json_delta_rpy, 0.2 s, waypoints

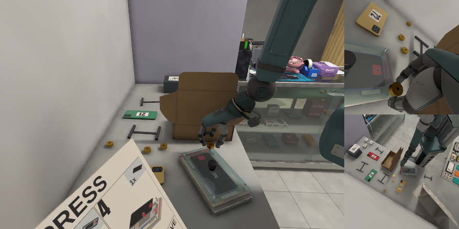R 398 239 55, -1 0 -100, 84 54 0, 17, tips 13 24 125, 18 69 126, 7 45 69. Base. Camera 78 664 452, 68 -55 -49, -62 -78 1

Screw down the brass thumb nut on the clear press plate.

{"arm": {"position": {"x": 0.3, "y": 0.3, "z": 0.0}, "rotation": {"roll": -0.2, "pitch": -0.1, "yaw": -0.2}, "grip": 0.10, "thumb": {"thumb_x": -14.9, "thumb_y": 6.6, "thumb_z": 0.0}, "index": {"index_x": 13.2, "index_y": -6.2, "index_z": 0.0}, "middle": {"middle_x": 0.0, "middle_y": 0.0, "middle_z": -0.8}}}
